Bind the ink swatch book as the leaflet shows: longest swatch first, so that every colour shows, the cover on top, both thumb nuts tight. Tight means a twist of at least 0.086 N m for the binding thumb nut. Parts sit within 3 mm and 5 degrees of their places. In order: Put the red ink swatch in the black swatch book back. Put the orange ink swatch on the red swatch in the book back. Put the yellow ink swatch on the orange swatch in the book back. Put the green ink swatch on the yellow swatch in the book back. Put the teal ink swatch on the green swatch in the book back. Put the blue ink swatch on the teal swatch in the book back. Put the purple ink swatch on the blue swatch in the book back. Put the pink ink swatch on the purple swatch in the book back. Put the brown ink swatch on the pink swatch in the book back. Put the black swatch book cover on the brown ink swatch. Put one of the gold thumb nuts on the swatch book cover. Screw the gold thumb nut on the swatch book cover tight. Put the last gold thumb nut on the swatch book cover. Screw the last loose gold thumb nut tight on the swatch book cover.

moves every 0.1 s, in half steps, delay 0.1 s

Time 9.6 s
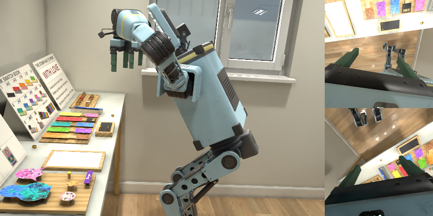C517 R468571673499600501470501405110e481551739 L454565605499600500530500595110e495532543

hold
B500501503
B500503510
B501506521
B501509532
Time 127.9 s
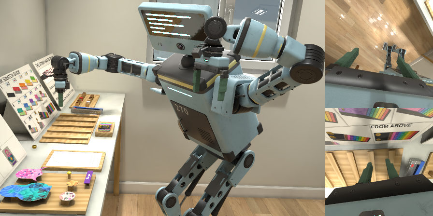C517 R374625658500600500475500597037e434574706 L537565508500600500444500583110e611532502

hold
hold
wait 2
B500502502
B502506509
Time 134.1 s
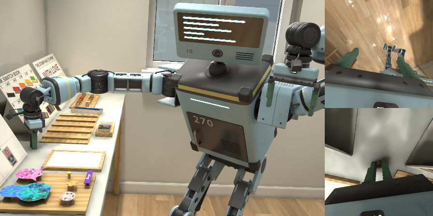C517 R373645564500600500445500583016e429582616 L593565478500600499420500560110e665532496

R500494500
R500482500
R500466500
R500450500
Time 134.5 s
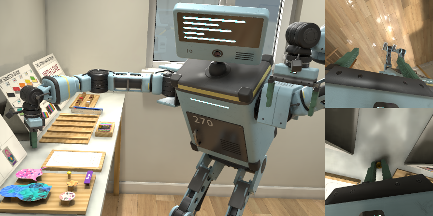C517 R373641564500600500445500583016e429580617 L593565478500600499420500560110e665532496

R500444500
R502446500
R502462500
R500482500
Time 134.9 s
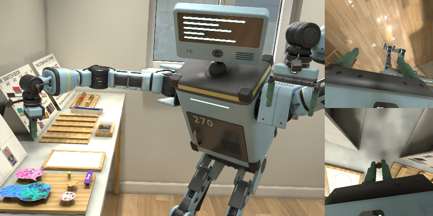C517 R374630564500600500445500583016e429576617 L593565478500600499420500560110e665532496

hold
hold
R500500500
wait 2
R515498511500486500500
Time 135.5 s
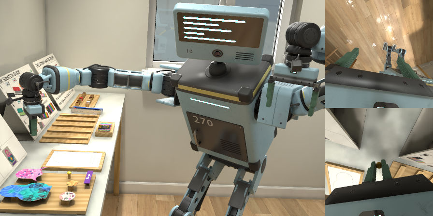C517 R374630564500600500445500583016e429576617 L593565478500600499420500560110e665532496

R534498523500468500500
R557496540500442500500
R576494552500420500500
R588492561500404498500
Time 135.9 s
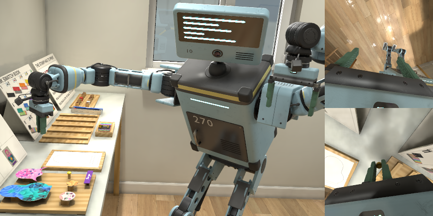C517 R385629572499600500417499555016e431577634 L593565478500600500420500560110e665532496

R596492566501396498500
R598494567501392498500
R598494569500392498500
R598492569501392498500
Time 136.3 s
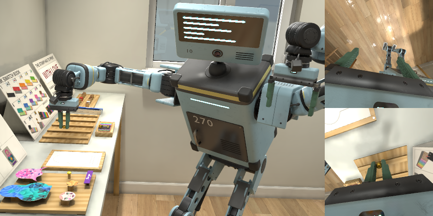C517 R405627586499600499402499480016e439579656 L593565478500600500420500560110e665532496

R600492569502392500500
R600494569501390498500e560516580 Le500500500
R598492569501392498500e565522575
R598494565500394498500e567522568
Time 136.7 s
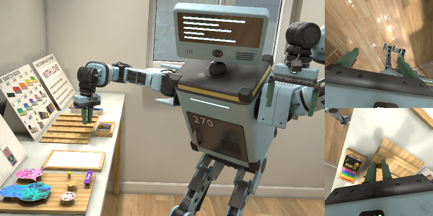C517 R426626601499600499446499416016e451582673 L593565478500600500420500560110e665532496

R596498566501396498500e573522565
R573506551502420500500e561518549
R547514532500450500500e544512529
R522514515501474498500
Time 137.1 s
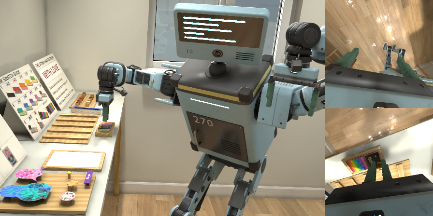C517 R442627612499600500502500400016e465586685 L593565478500600500420500560110e665532496

hold
hold
R500498500500500500500
hold
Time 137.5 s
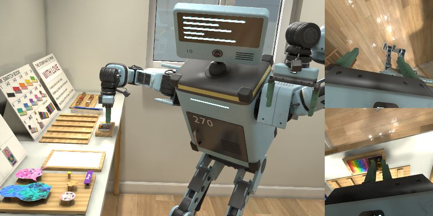C517 R443628613500600500506500400016e465586685 L593565478500600499420500560110e665532496

R500500500
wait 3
R500504502
R500508502
R502510500
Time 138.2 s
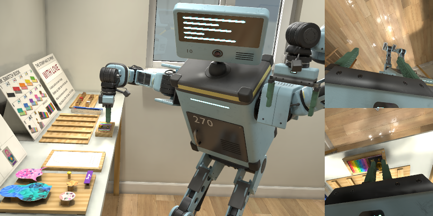C517 R443628613500600500506500400016e466586685 L593565478500600499420500560110e665532496

R502510500
R500510500
R500510500
R500510500
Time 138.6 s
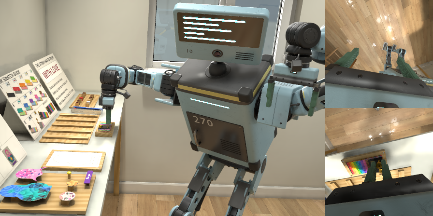C517 R443630613500600500506500400016e466586686 L593565478500600499420500560110e665532496

R500510500
R500510500
R500510500
R500510500
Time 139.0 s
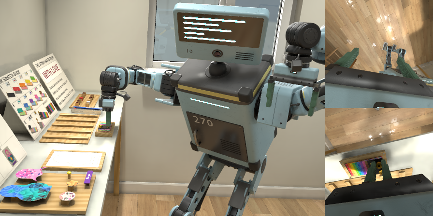C517 R443633613500600500506500400016e466585686 L593565478500600499420500560110e665532496

R500512500
R500512500
R500510500
R500500500
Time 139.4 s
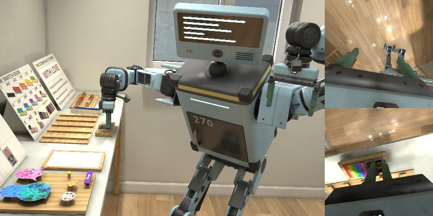C517 R443634613500600500506500400016e466585686 L593565478500600499420500560110e665532496

hold
hold
hold
hold
hold
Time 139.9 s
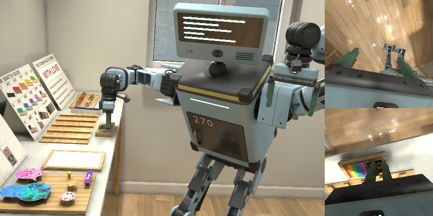C517 R443634613500600500506500400016e466585686 L593565478500600499420500560110e665532496

R498500500500548500490
R498500499500596500500e500500502
R498500499500612500500
R498500499500614500500e500504502
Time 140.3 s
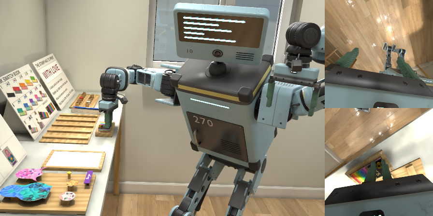C517 R443634613500600500453500412016e466585686 L593565478500600499420500560110e665532496

R498500500500616500500
R498500500500616500500e500502498
R498500500500616500500
R498500500500616500500e500504498
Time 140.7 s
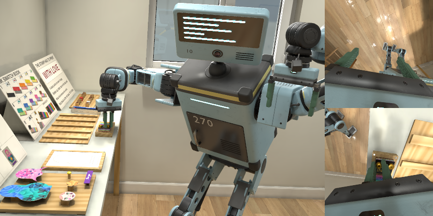C517 R443634612500600500402500478016e466585686 L593565478500600499420500560110e665532496

R498500500500616500500
R499500502498616500500e504500501
R499500502498616499500
R499502502500614498500e502504500
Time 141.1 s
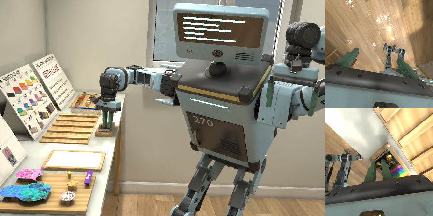C517 R442634612500600499420500560016e466585686 L593565478500600499420500560110e665532496

R500502502500616498500
R500500502500616500500e502506500
R500500502500614500500
R499500502500616498500e502502501
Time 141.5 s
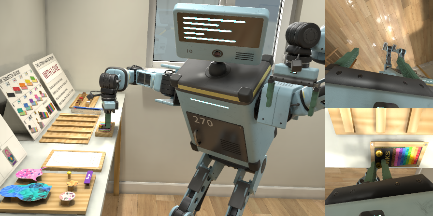C517 R442634613499600500493500600016e466585686 L593565478500600499420500560110e665532496

R500500502500616498500
R500500502500616498500e502502501
R502500501500614500500
R500500500500614500500e503506503
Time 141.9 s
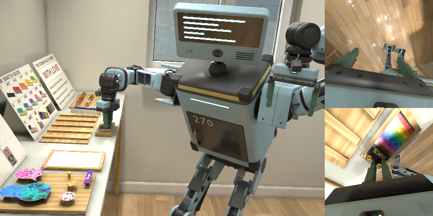C517 R442634613500600500571500571016e466585686 L593565478500600500420500560110e665532496

R500500500500616498500
R502500500500608498500e500502500
R502500500500568500500
hold
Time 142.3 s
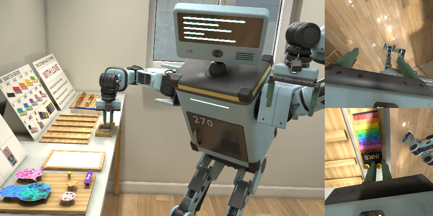C517 R442635613500600500600500507016e467586686 L593565478500600500420500560110e665532496

R500500500
R500500500500500500500
hold
R500500500500494500515
R500498498500452500506
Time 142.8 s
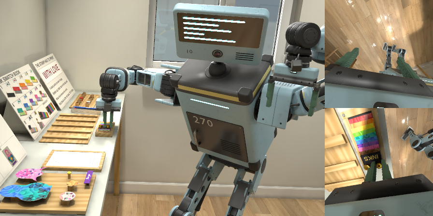C517 R442635613500600500600500507020e467586686 L593565478500600499420500560110e665532496

R499494496500408500500e498502500
R500496498500386500500
R500498500500384500500e500502500
R500500500500384500500
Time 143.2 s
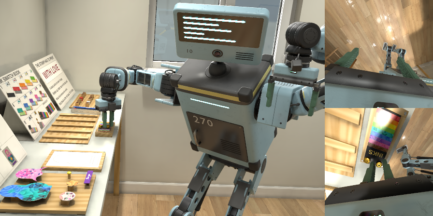C517 R442634613500600500567500574022e466586686 L593565478500600499420500560110e665532496

R500500500500384500500e500502500
R500500500500382500500
R500500500498382500500e505502503
R502500500499384502500
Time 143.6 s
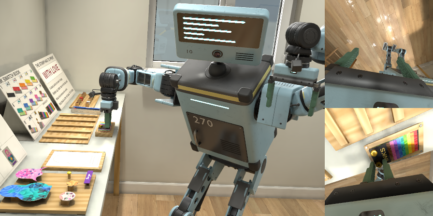C517 R442634613500600500487500599022e466586686 L593565478500600499420500560110e665532496

R500500500500382502500e500502500
R500500500500382502500
R500500500500384500500e500502498
R500500500500384500500
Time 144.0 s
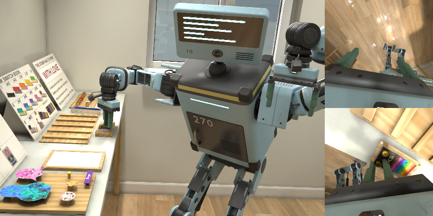C517 R442634613500600500416500554022e466586686 L593565478500600499420500560110e665532496

R500500500500382500500e500502500
R500500500500382500500
R500500500500382500500e500500500
R500500500500384502500
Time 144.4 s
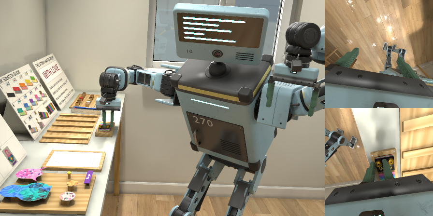C517 R442634613500600500405500470022e466585686 L593565478500600499420500560110e665532496

R500500500500384502500e503500503
R500500500500384500500
R500500500500384500500e502504501
R500502500500382500500
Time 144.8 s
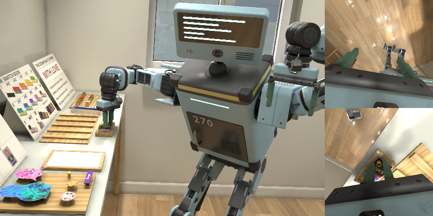C517 R442634613500600500461500408022e466585686 L593565478500600499420500560110e665532496

R500500500500384500500e500502500
R500500500500382500500
R500500500500384500500e500504498
R500500500500382502500
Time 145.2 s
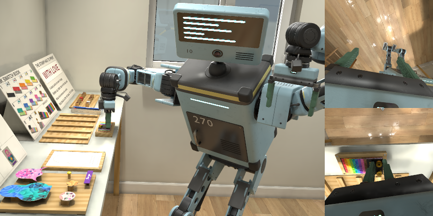C517 R443634613500600500545500411022e466585686 L593565478500600499420500560110e665532496

R500500500500392502487e500500500
R500500500500430500500
R500500500
hold
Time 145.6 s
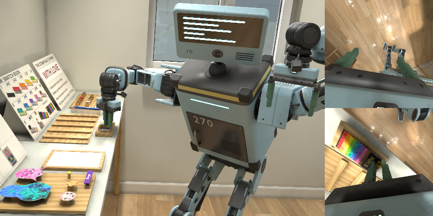C517 R442634613500600500584500445016e466585686 L593565478500600499420500560110e665532496

R500500500500508500500
R500500500500548500500
R500500500500592500500e502502500
R500500500500614500500
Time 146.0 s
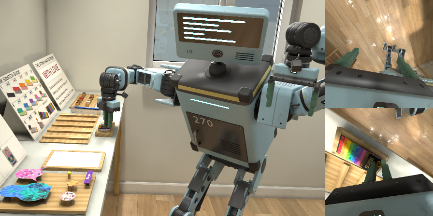C517 R443634613500600500560500420016e466585686 L593565478500600499420500560110e665532496

R500500500500618498500e500502498
R500500500500616498500
R500500500500618500500e500504498
R500500500500618500500
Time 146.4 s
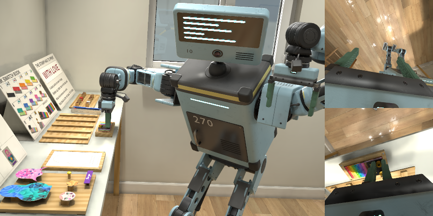C517 R443634613500600500478500402016e466585686 L593565478500600500420500560110e665532496

R500500500498618500500e504504501
R500500500500618498500
R500500500500616498500e500504498
R500502500500616500500
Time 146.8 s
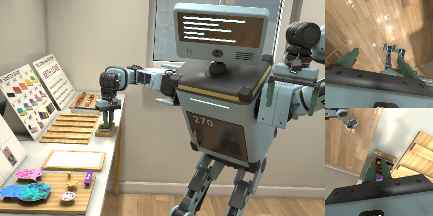C517 R443634613500600500411500454016e466585686 L593565478500600499420500560110e665532496

R500500500500618500500e503502503
R500500500500618500500
R500500500500618500500e503504503
R500500500500618500500
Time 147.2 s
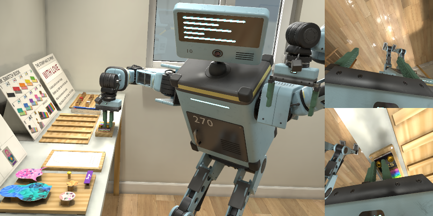C517 R443634613500600500408500539016e466586686 L593565478500600499420500560110e665532496

R500500500500618498500e500502500
R500500500500616498500
R500500500500616500500e503504503
R500500500500618500500
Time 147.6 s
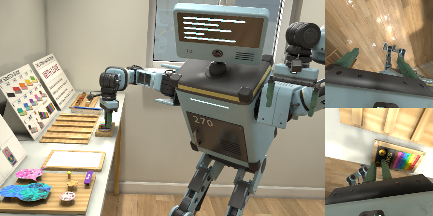C517 R443634613500600500470500596016e466586686 L593565478500600499420500560110e665532496

R500500500500618500500e500502500
R500500500500616498500
R500500500500616498500e503504503
R500500500500618500500
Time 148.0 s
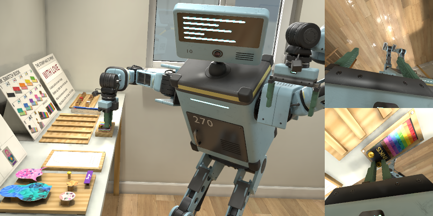C517 R443634613500600500554500584016e466586686 L593565478500600499420500560110e665532496

R500500500500618500500e500504498
R500500500500618500500
R500500500500610500500
R500500500500570498500
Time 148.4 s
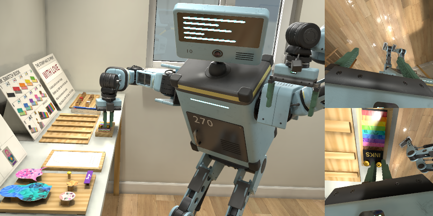C517 R443634613499600500599501515016e466585686 L593565478500600499420500560110e665532496

Re500506498
hold
hold
R500500500500452500514
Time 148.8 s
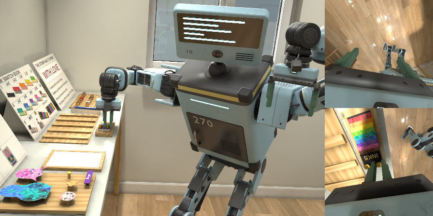C517 R442634613500600500600500504016e466586686 L593565478500600499420500560110e665532496

R500500500500404502506e503498503
R500500500499384502500
R500500500500382500500e503504503
R500500500500382500500
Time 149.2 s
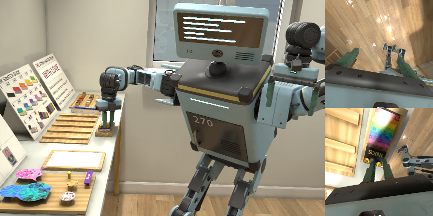C517 R443634613500600500568500573022e466586686 L593565478500600499420500560110e665532496

R500500500500382502500e500502498
R500502500500382502500
R500500500500382500500e500500500
R500498500500384500500
